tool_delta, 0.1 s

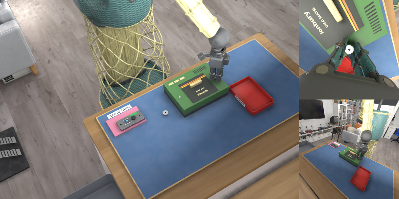R 182 1328 1153, -1 100 1, 33 0 94, 21. Camera 1429, -7 79 61, 100 9 0

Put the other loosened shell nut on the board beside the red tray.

R500501500500500460492
